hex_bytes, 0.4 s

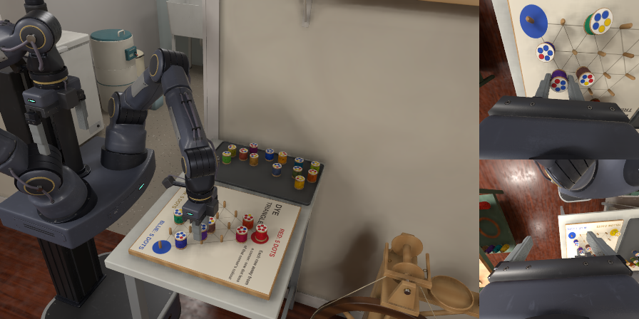R -368 420 716, 0 100 0, 35 0 94, 110. L -78 720 742, 0 100 0, 38 0 93, 32. Base. Camera 791, 2 55 84, 100 -4 0

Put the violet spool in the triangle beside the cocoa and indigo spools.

8008008008008008000008038079087EA7F7802949800800800
